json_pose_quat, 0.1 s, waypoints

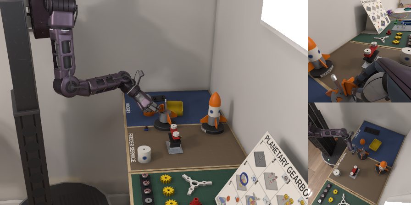R 439 -236 102, 73 8 -68, 0 -99 -12, 0, tips 13 33 104, 19 45 106, 6 45 105, -8 36 47, -18 35 43. Base. Camera -129 -1662 873, 32 84 -44, 93 -36 1
{"arm": {"position": [0.439, -0.236, 0.102], "rotation": [0.056, -0.917, 0.025, -0.394], "gripper": 0.000, "thumb": [0.013, 0.033, 0.104], "index": [0.019, 0.045, 0.106], "middle": [0.006, 0.045, 0.105], "ring": [-0.008, 0.036, 0.047], "little": [-0.018, 0.035, 0.043]}, "base": [0.000, 0.000, 0.000]}

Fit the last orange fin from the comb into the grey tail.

{"arm": {"position": [0.440, -0.237, 0.102], "rotation": [0.060, -0.918, 0.024, -0.391], "thumb": [0.015, 0.044, 0.100], "index": [0.018, 0.037, 0.103], "middle": [0.005, 0.040, 0.102]}}
